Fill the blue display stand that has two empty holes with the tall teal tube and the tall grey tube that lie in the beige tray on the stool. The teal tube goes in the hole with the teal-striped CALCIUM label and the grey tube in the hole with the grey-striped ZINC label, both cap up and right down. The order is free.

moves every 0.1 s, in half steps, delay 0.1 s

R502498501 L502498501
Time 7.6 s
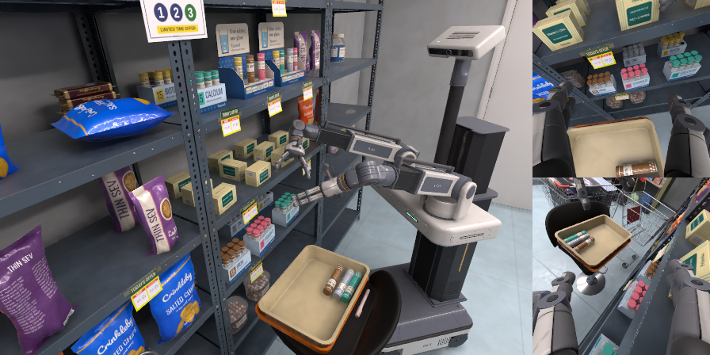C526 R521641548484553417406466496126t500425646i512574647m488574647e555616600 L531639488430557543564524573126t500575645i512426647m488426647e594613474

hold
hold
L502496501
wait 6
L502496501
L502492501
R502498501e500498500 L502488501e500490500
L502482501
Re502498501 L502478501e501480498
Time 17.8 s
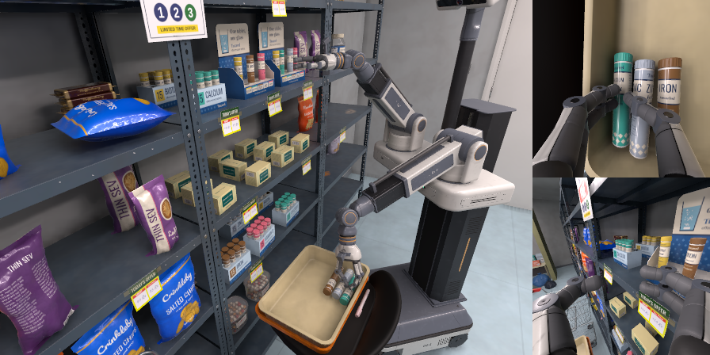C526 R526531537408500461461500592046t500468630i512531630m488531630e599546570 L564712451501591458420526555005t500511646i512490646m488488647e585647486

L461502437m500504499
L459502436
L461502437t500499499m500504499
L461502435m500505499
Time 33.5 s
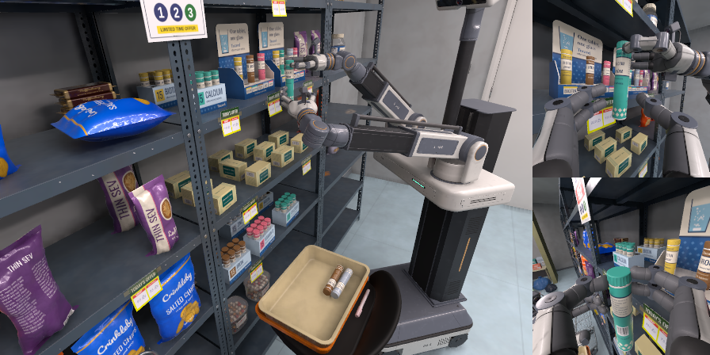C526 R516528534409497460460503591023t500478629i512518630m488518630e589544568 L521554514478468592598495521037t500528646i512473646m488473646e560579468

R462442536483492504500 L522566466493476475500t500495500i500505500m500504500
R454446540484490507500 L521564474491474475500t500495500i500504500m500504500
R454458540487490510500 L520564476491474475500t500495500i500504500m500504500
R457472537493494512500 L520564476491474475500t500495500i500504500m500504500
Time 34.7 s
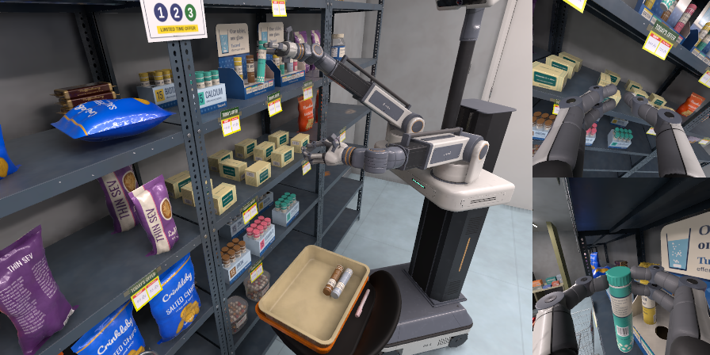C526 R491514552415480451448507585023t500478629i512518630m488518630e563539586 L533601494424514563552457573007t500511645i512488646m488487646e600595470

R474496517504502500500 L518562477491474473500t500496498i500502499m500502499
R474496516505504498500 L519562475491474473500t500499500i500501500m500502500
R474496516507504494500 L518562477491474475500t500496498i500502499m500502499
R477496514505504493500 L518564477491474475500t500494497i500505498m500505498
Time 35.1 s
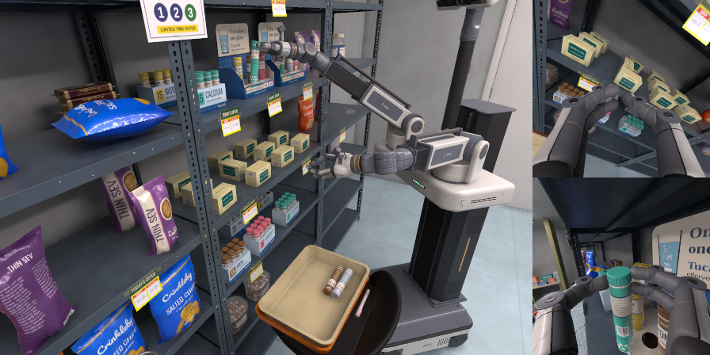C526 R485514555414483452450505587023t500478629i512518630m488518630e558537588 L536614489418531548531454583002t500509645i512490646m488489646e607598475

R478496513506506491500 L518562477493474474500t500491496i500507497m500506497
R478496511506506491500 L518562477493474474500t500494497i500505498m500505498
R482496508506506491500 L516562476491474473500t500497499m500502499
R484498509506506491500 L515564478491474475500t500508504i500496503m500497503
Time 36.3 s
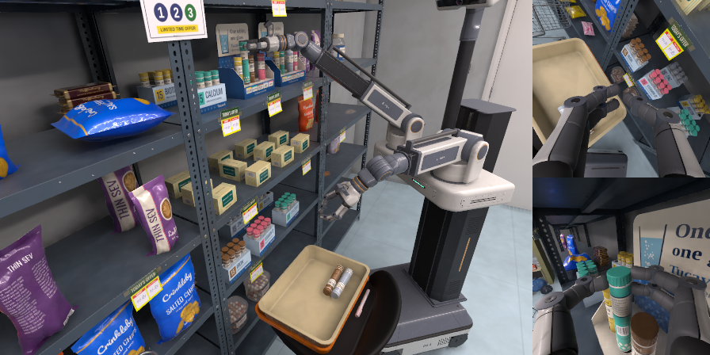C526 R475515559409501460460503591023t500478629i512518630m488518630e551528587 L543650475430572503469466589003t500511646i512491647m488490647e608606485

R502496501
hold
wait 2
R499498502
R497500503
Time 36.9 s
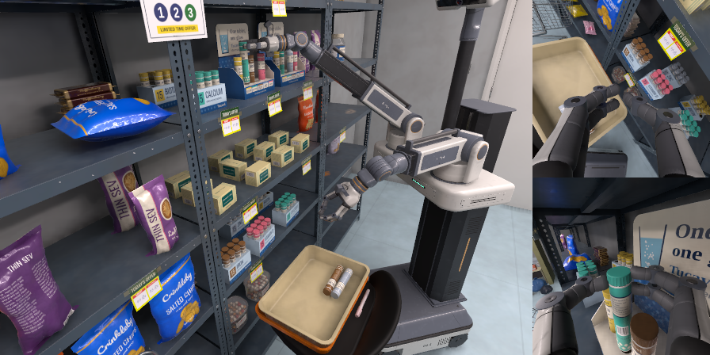C526 R474515559409501460460503591023t500478629i512518630m488518630e551528587 L543650475430572504470466589003t500511646i512491647m488490647e608606485

R499502504
R501504503
R504504501
R504504500
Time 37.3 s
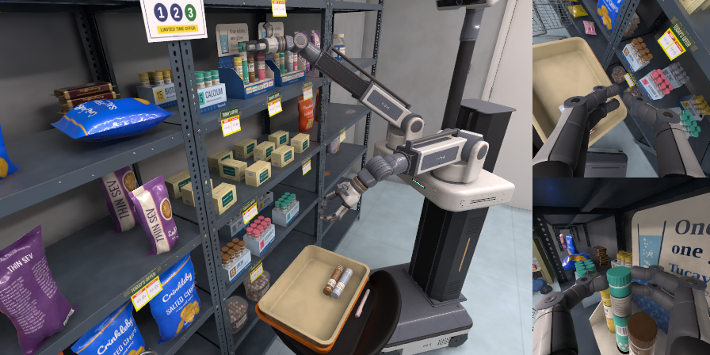C526 R474516560409501460460503591023t500478629i512518630m488518630e550529587 L543650475430572504470466589003t500511646i512491647m488490647e608606485

R503506499
R502506501
hold
hold
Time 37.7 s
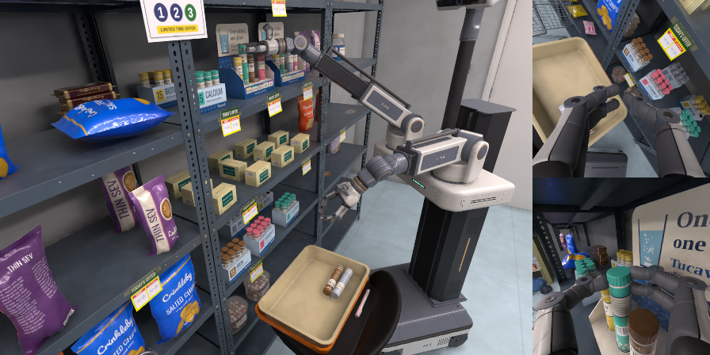C526 R474518560409501460460503591023t500478629i512518630m488518630e550531587 L543650475430572504470466589003t500511646i512491647m488490647e608606485

R504498501
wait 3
R504506501
R504514500499502502500
R504518500
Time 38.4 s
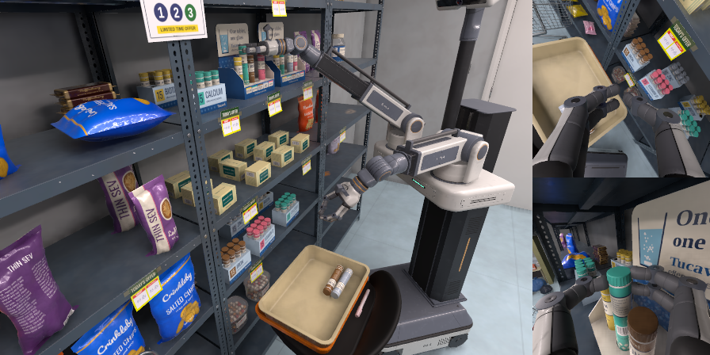C526 R474519560408501460460503592023t500478629i512518630m488518630e551533587 L543650475430572504470466589003t500511646i512491647m488490647e608606485

R504518500t500510497i500490495m500490495
R506518502501500503500
R506518502
R504518501499502502500
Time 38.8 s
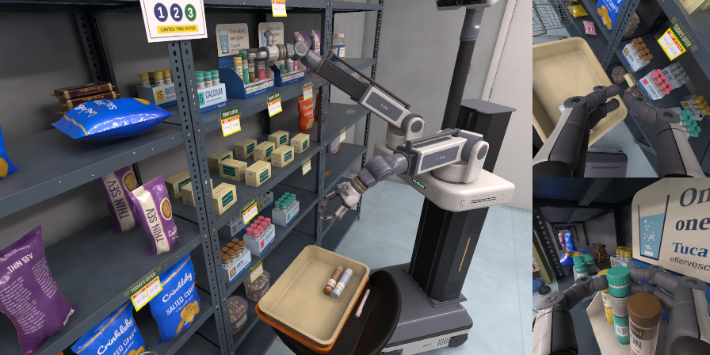C526 R474524559408499460460502592023t500477630i512517630m488518630e552537587 L543650475430572504470466589003t500511646i512491647m488490647e608606485

R504516501t500512494
R504508500
hold
R502498501
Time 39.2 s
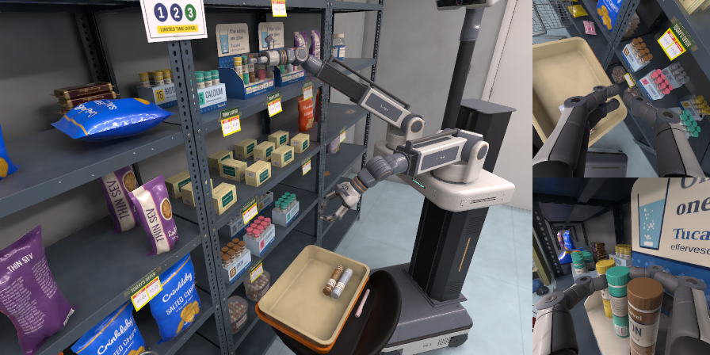C526 R475527560408498461461502592023t500477631i512517629m488517629e552540587 L543650475430572504470466589003t500511646i512491647m488490647e608606485

hold
Rt500509495i500494497m500493497
Rt500503498i500498499m500498499
Rt500499500i500501500m500501500
Rt500498500i500502500m500502500
Rt500497500i500503500m500503500
Rt500496500i500504500m500504500
Rt500495499i500507500m500507500
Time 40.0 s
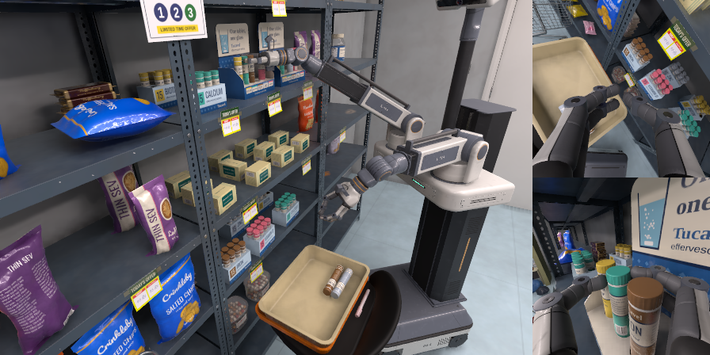C526 R475527560408499461461502592030t500473631i512520630m488521630e552540587 L543650475430572504470466589003t500511646i512491647m488490647e608606485

Rt500498499i500506501m500506501
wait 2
Rt500501500i500501500m500501500
Ri500501500
R504496501 L504500500498500499500
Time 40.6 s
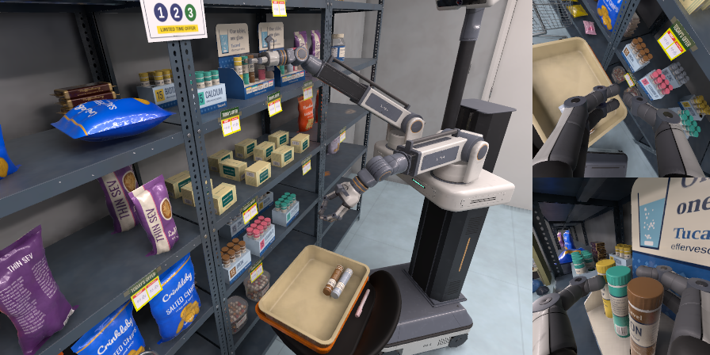C526 R475527560408499461461502592038t500472630i512526630m488527631e552540587 L543650475430572504470466589003t500511646i512491647m488490647e608606485

R504484501 L508510497498496495500
R502470501 L511524494497490490500
R502462501 L515538489495484485500
R504464500501498503500 L520550487493480480500
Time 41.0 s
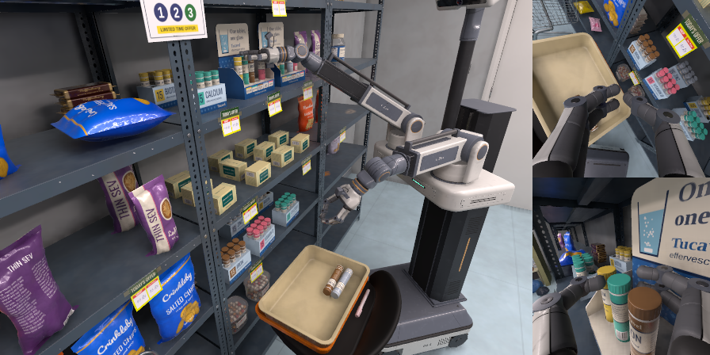C526 R475522560408498461461502592038t500472630i512527630m488527630e552536587 L546655473436576497461471587003t500511646i512491647m488490647e608608487

R513470499504498506500 L524558484492476477500
R520476499505496509500 L524560484493476475500
R527480496507494509500 L524562484493476475500
R532486496507496509500 L523562481493474475500
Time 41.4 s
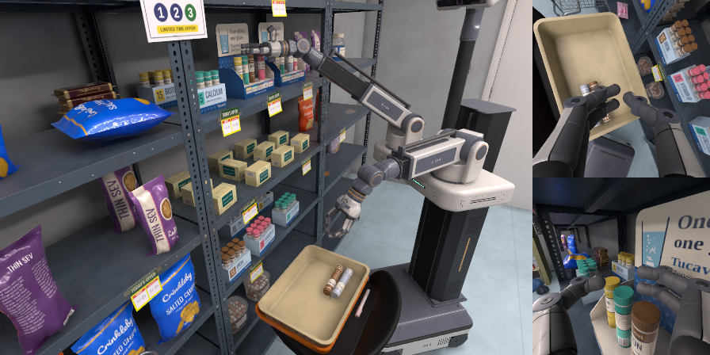C526 R478517559409495458458496591038t500472630i512527630m488527630e554533588 L551669469452586483443484580003t500511646i512491647m488490647e603614490

R536492495507496509500 L523562481493474475500
R540496492505496509500 L523562481493476475500
R540498492 L524562484493476475500
R540500492504498501500 L525560482493476475500
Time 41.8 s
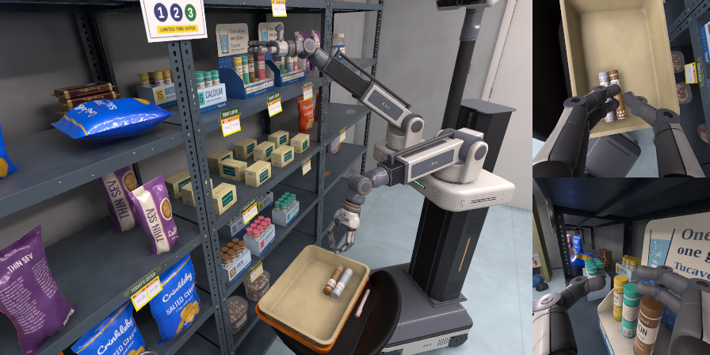C526 R486516557410492456457491590038t500472630i512527630m488527630e561535587 L556684465472591470427500568003t500511646i512491647m488490647e596623492

R540504492 L522556483494478476500
R540508490 L519550486496480479500
R542510491501500498500 L513538488495484485500
R545512490501500496500t500496500i500504500m500504500 L509524493496490490500
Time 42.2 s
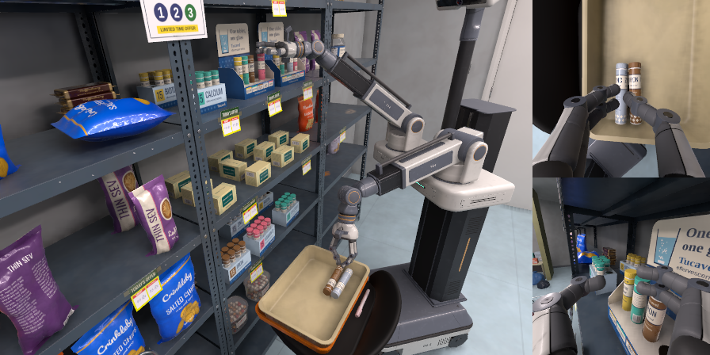C526 R495519555411494456456489589038t500472630i512527630m488527630e569537586 L560696461492593463418515556003t500511646i512491647m488490647e589632492

R552514488500500494500 L505510498
R559516487499500491500 L504502500499498497500
R569522484501502487500
R576528481501502486500
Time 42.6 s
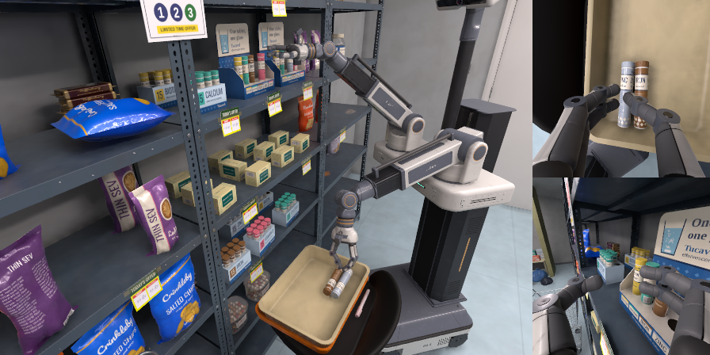C526 R506523552410499456456492590045t500468630i512530631m488530631e580539583 L561697461495593462418517554003t500511646i512491647m488490647e587633492

R583530481500502485500
R583532481500502485500
R581530481500502485500
R572528481500502485500
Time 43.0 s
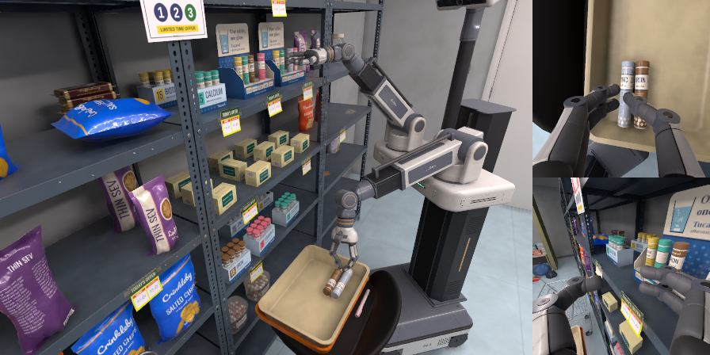C526 R526531546410510458457498590046t500468630i512531631m488531631e596541580 L561697461495593462418517555003t500511646i512491647m488490647e587633492

R557520486501502487500
R539514490499500491500
R521506496500500496500
hold
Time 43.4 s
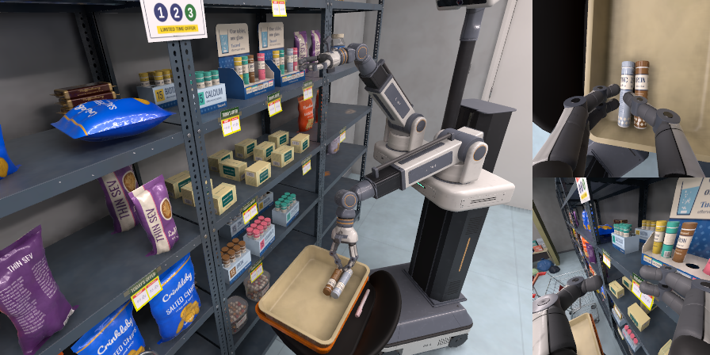C526 R533534545410515459458500591046t500468630i512531631m488531631e604542578 L561697461494593463418517555003t500511646i512491647m488490647e587633492

hold
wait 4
R500498500 L499498502
hold
hold
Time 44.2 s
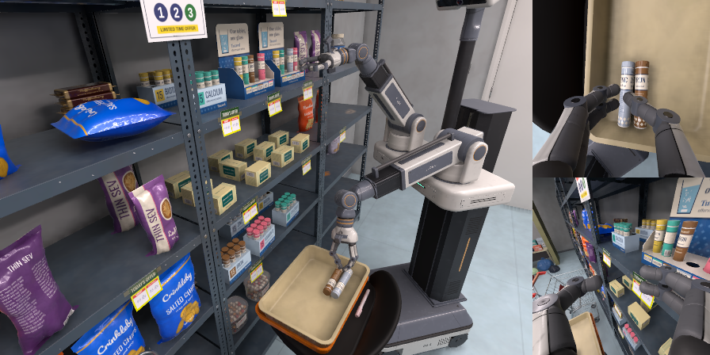C526 R532535544410515459458500591046t500468630i512531631m488531631e603542578 L561697461494593463418517555003t500511646i512491647m488490647e587633492

hold
L500520500
L500544500502502501500
L500552500
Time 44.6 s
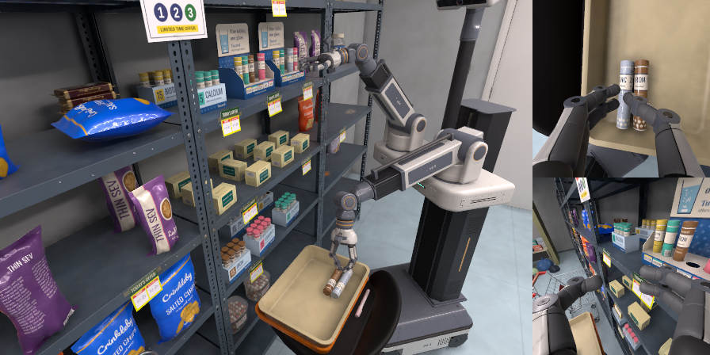C526 R532535544410515459458500591046t500468630i512531631m488531631e603542578 L561702461494593463418517555003t500511646i512491647m488490647e587637492

L500548500500502500500
L500538500
L500526500
L500516500
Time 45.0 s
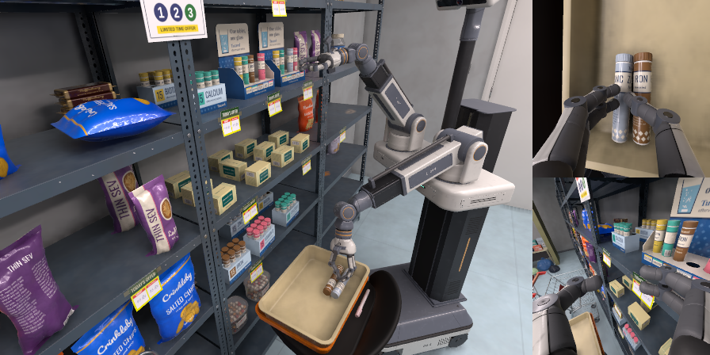C526 R532534544410515459458500591046t500468630i512531631m488531631e603542578 L560711461494593463419517556004t500511646i512491647m488490647e586645491

L500510500
L497506492
L490504483
R500500500 L477502465t500499499m500504499
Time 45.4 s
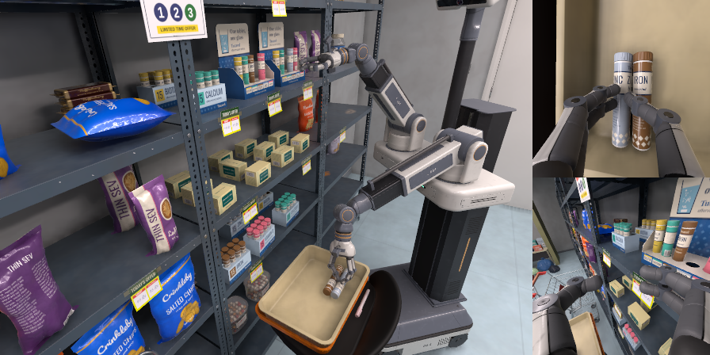C526 R532534545410515459458500591046t500468630i512531631m488531631e603542578 L559712459494593463419517556006t500512646i512491647m488487647e585646490

L469502449
L462502439t500498499m500505499
L459502436
L458502438m500506499
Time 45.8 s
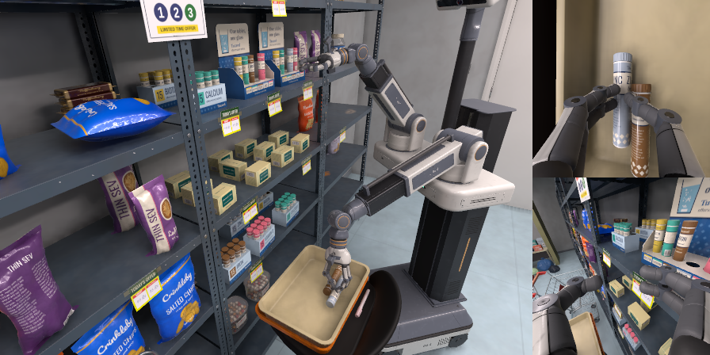C526 R532535545410515459458500591046t500468630i512531631m488531631e603542578 L551712448494593463419517556006t500512645i512491647m488488647e577646480

L465502443
L484502455
L502502468t500502500i500495500m500502499
L509496484499502502500t500512500i500487500m500492499
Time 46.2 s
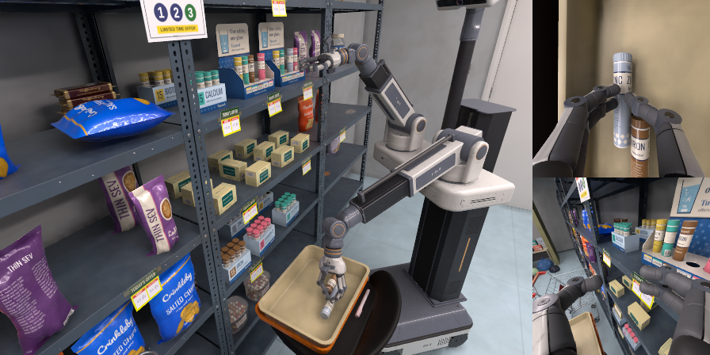C526 R532535545410515459458500591046t500468630i512531631m488531631e603542578 L547712438494593463419517556006t500513646i512490647m488489647e572647471

L507490499501502503500t500519499i500483500m500484498
L509488506503504503500t500519499i500486500m500483499
L508492507502506505500t500508500m500489500
L507494509502504505500t500501500
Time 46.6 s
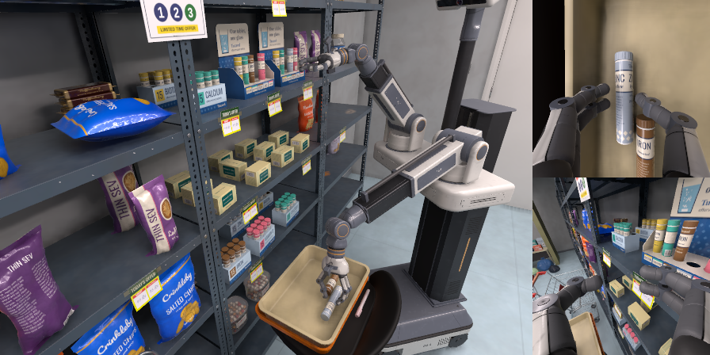C526 R532535544410515459458500591046t500468630i512531631m488531631e603542578 L548711439490593465420514559040t500531645i512474647m488474646e576645471

L507496509502504505500t500497501m500499501
Lt500498500
hold
hold
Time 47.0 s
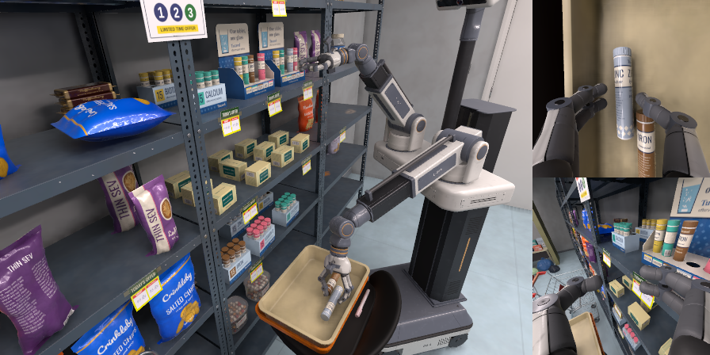C526 R532535544410515459458500591046t500468630i512531631m488531631e603542578 L549710440488593466421511560039t500529645i512473647m488473647e578645472

L502496501
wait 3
L498498499500494500500
L496500500500488500500
L496504500499488497500
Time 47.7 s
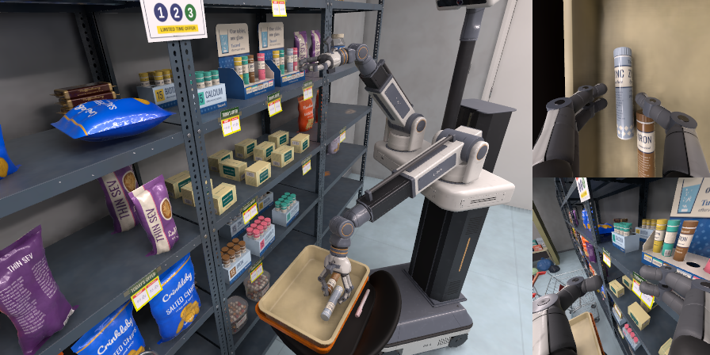C526 R532535544410515459458500591046t500468630i512531631m488531631e603542578 L549710440489593466419511558039t500529645i512473647m488473647e576645472

L497506501499488497500
L499512502500492500500
L499518502
L500520500
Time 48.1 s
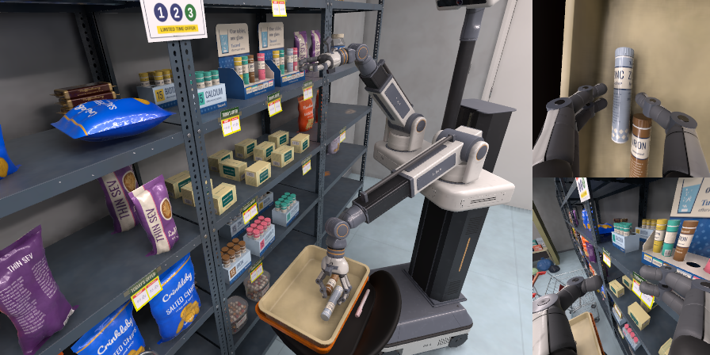C526 R532535544410515459458500591046t500468630i512531631m488531631e603542578 L548713440492593465415512552039t500529645i512473647m488473647e574648472

L500516500
L502508501
hold
hold
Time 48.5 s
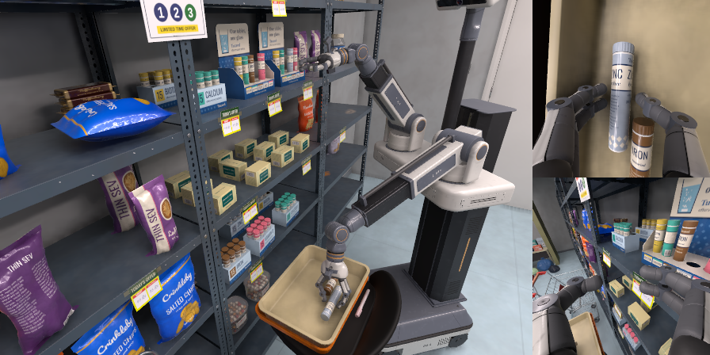C526 R532535544410515459458500591046t500468630i512531631m488531631e603542578 L548716440492593465415512552039t500529645i512473647m488473647e574650472

Lt500495500i500505500m500505500
hold
Li500505500m500505500
Lt500495500i500505500m500505500
Lt500495500i500505500m500505500
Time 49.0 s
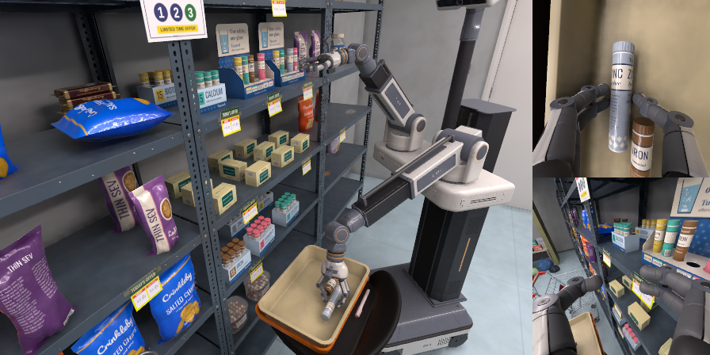C526 R532535544410515459458500591046t500468630i512531631m488531631e603542578 L548716440492593465415512552029t500524645i512477647m488477647e574650472

Li500505500m500505500
Lt500499500i500501500m500501500
Lt500492497i500506498m500506498
Lt500485494i500511496m500511496
Lt500480492i500515494m500515494
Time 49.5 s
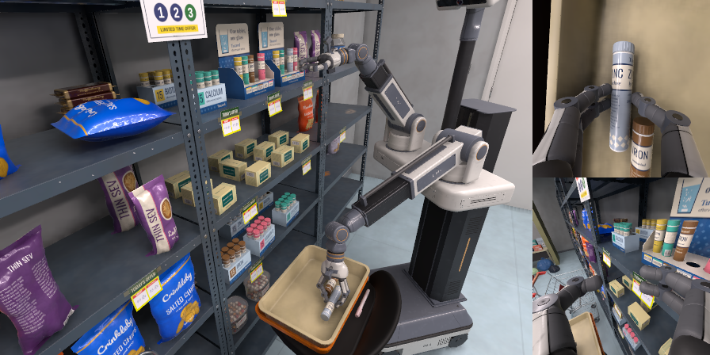C526 R532535544410515459458500591046t500468630i512531631m488531631e603542578 L548716440492593465415512552024t500521645i512480647m488480647e574650472

hold
Li500515495m500515495
hold
hold
L501478503
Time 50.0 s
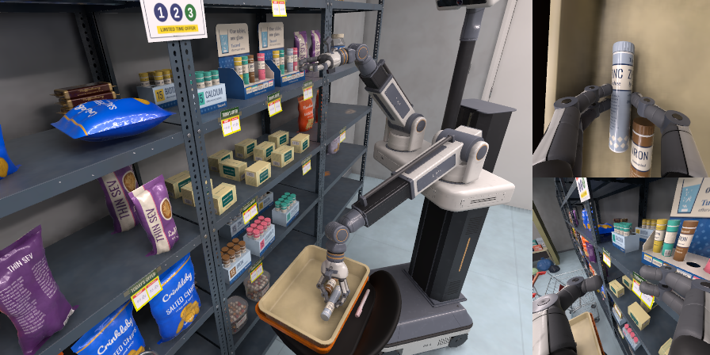C526 R532535544410515459458500591046t500468630i512531631m488531631e603542578 L548716440492593465415512552022t500520645i512481646m488481646e574650472

L502460501501500503500
L502442501501506507500
L504430501502512512500
L503414508503518519500
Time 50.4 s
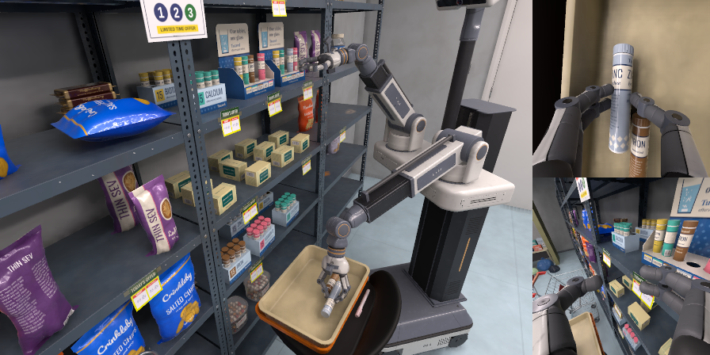C526 R532535544410515459458500591046t500468630i512531631m488531631e603542578 L548708440488593466417509555021t500520645i512482646m488480647e578641472

L500406515506524524500
L497406529506526528500
L495410539506526528500
L495414545507526526500
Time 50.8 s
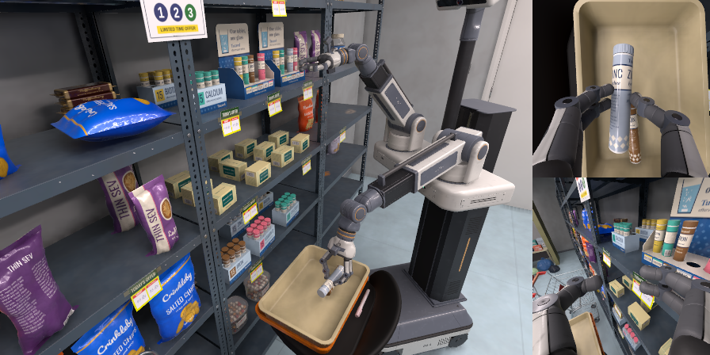C526 R532535544410515459458500591046t500468630i512531631m488531631e603542578 L547688445466590474427492568021t500520645i512482646m488480647e591626473

L492418546507528526500
L491420548506528528500
L491420548506526528500
L491418548506526528500i500513495m500516494
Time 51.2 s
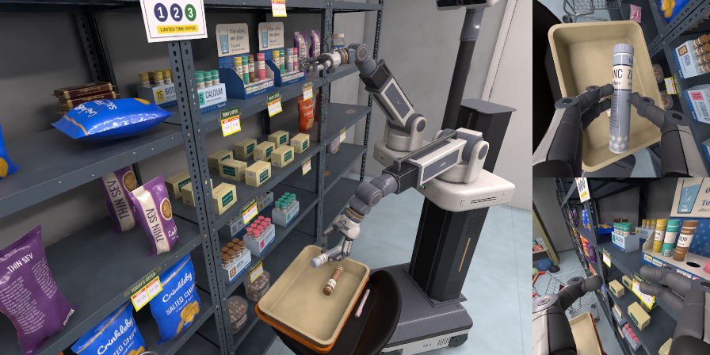C526 R532535544410515459458500591046t500468630i512531631m488531631e603542578 L545670455444582487446476580021t500520645i512482646m488480647e601616476

L491420548507526526500
L491420548507526526500
L491420548506526528500
L491420548506526528500
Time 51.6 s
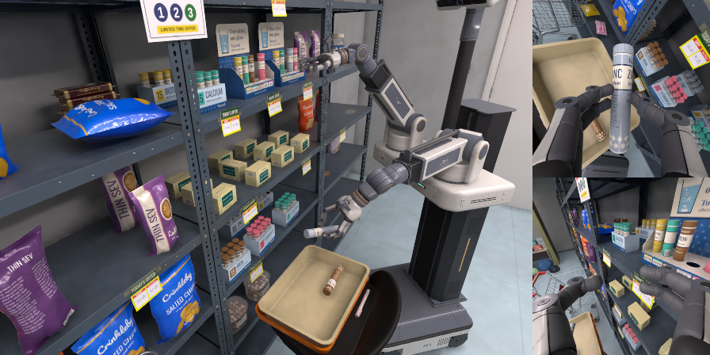C526 R532535544410515459458500591046t500468630i512531631m488531631e603542578 L542651467426567505471462588021t500520645i512482646m488480647e608609478

L491420548506528528500
L490420548507528526500
L489420549507526526500
L489420549506526528500
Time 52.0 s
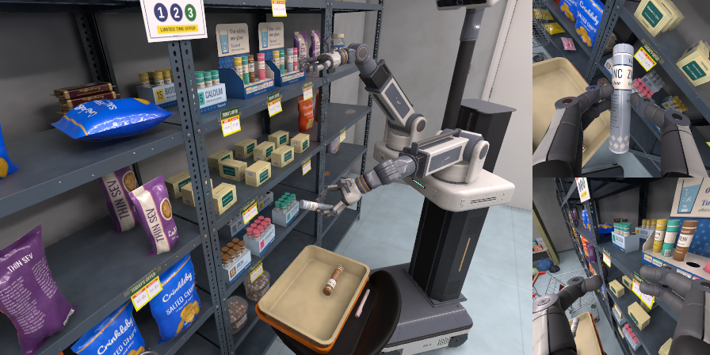C526 R532535544410515459458500591046t500468630i512531631m488531631e603542578 L539636477418553522494455589021t500520645i512482646m488480647e611603478

L491420548506526528500
L490420548506528528500
L490420548506528528500
L490420548507526526500
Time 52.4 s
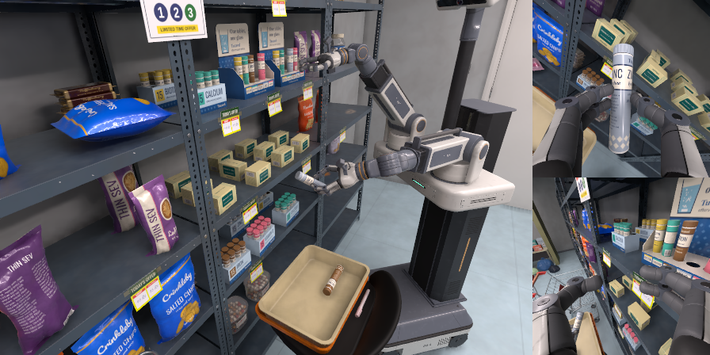C526 R532535544410515459458500591046t500468630i512531631m488531631e603542578 L536616489415532542525453585021t500520645i512482646m488480647e609598477

L489420549507526526500
L487422549506528528500
L487422549506528528500
L490420548509526527500
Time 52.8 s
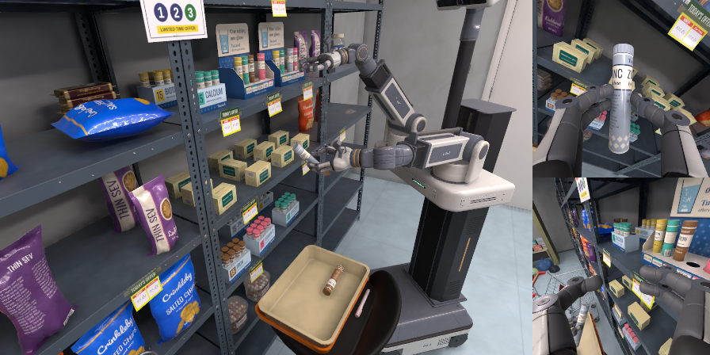C526 R532535544410515459458500591046t500468630i512531631m488531631e603542578 L534601498420516558547457577021t500520645i512482646m488480647e603594477

L489420549509526527500
L488422551506526528500
L486422551506526528500
L486424551507528526500
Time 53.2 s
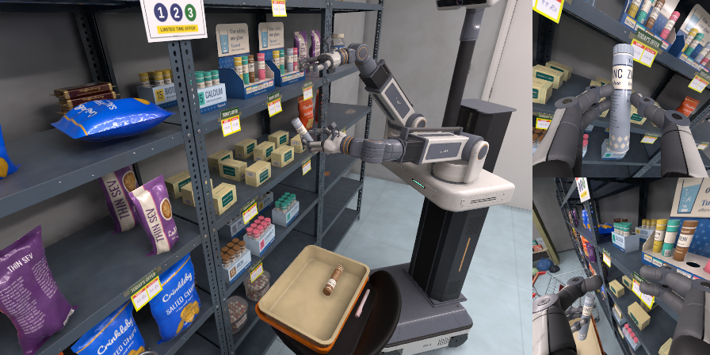C526 R532535544410515459458500591046t500468630i512531631m488531631e603542578 L531584509432497573569465563021t500520645i512482646m488480647e594589477

L488426551507528526500
L487426555506526528500
L486428557506526528500
L485430559507526526500
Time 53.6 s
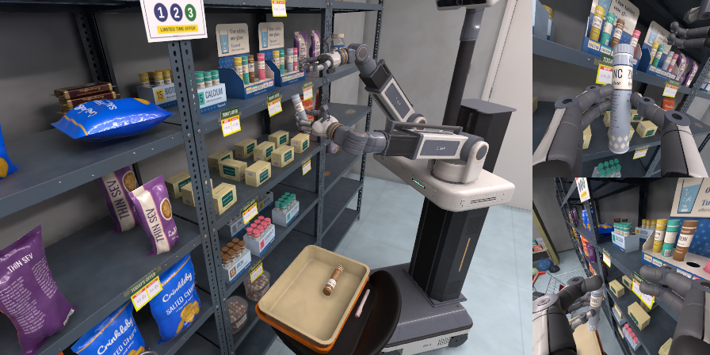C526 R532535544410515459458500591046t500468630i512531631m488531631e603542578 L528567521450482585586478546021t500520645i512482646m488480647e580583481

L487432559507526526500
L488438558507524526500
L487444553506522524500
L490456541504518517500
